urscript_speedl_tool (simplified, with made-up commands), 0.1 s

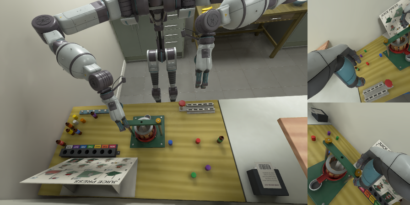R -248 666 340, -1 100 1, 31 1 -95, 42, tips 21 27 153, 34 89 155, 9 89 154. L 162 549 494, 0 100 -1, 3 1 100, 59, tips 21 -18 153, 34 -98 155, 9 -98 155. Base. Camera 899, -10 82 56, 99 13 0

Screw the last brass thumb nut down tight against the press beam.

right: speedl(in_tool([0.003, 0.002, 0.000, -0.03, 0.01, -1.05]), a=5)
right: rq_move(166)
right: set_thumb([0.000, 0.000, 0.000])
right: set_index([0.000, 0.000, 0.000])
right: set_middle([0.000, 0.000, 0.000])
left: speedl(in_tool([0.000, 0.000, 0.000, 0.00, 0.00, 0.00]), a=5)
left: rq_move(128)
left: set_thumb([0.000, 0.000, 0.000])
left: set_index([0.000, 0.000, 0.000])
left: set_middle([0.000, 0.000, 0.000])
set_base([0.000, 0.000, 0.00])
